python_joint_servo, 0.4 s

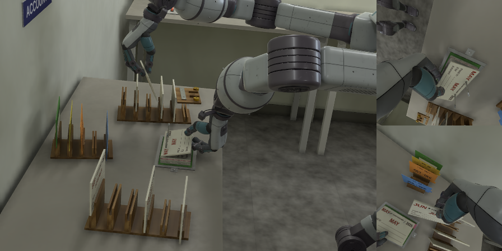R joints 117 34 -76 76 74 -86 37, 884 -167 235, -31 0 -95, 95 7 -31, 0, tips 17 48 152, 31 64 153, 11 68 154. L joints 134 30 -127 113 76 -29 -120, 706 -52 60, 66 -61 -44, 52 -4 85, 16, tips 22 -39 153, 31 -75 155, 6 -76 154. Torso joints 408. Base. Camera 710 1671 907, 1 -91 -42, -100 -5 8
right.servo_j([2.034, 0.594, -1.318, 1.322, 1.291, -1.502, 0.642])
right.gripper.move(0.000)
right.move_thumb(0.017, 0.048, 0.152)
right.move_index(0.031, 0.064, 0.153)
right.move_middle(0.011, 0.068, 0.154)
left.servo_j([2.339, 0.515, -2.215, 1.969, 1.324, -0.507, -2.095])
left.gripper.move(0.016)
left.move_thumb(0.022, -0.039, 0.153)
left.move_index(0.031, -0.075, 0.155)
left.move_middle(0.006, -0.076, 0.154)
torso.move(0.408)
base.move(0.000, 0.000, 0.000)

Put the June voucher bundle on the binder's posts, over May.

right.servo_j([2.032, 0.444, -1.325, 1.224, 1.450, -1.748, 0.745])
right.move_thumb(0.024, 0.081, 0.137)
right.move_index(0.029, 0.049, 0.146)
right.move_middle(0.007, 0.051, 0.146)
left.servo_j([2.281, 0.540, -2.176, 2.003, 1.250, -0.553, -2.049])
left.gripper.move(0.023)
left.move_thumb(0.022, -0.036, 0.153)
left.move_index(0.030, -0.081, 0.155)
left.move_middle(0.006, -0.080, 0.154)
torso.move(0.406)
